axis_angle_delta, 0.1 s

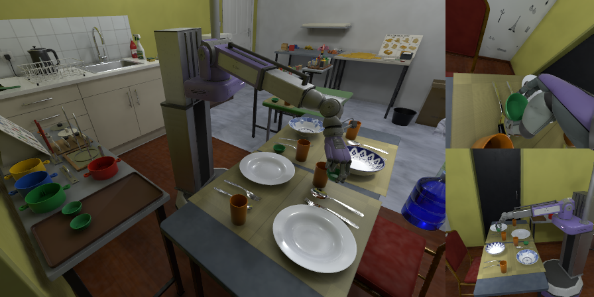R 708 -329 107, 0 -1 -100, 48 -87 1, 49, tips 15 13 122, 24 79 123, 6 77 123, -8 28 65, -17 31 57. Base. Camera 647 -1054 609, -41 74 -53, 89 46 -3

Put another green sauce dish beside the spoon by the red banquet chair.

position: 4.4 2.1 -2.3; rotation: 0.37 -0.19 0.91 1.6; gripper: 3.5; thumb: -0.1 1.6 -0.3; index: -0.1 -0.9 -0.1; middle: 0.0 -0.9 -0.2; ring: -0.1 0.1 -0.2; little: 0.0 0.0 0.1
base: 0.0 0.0 0.0
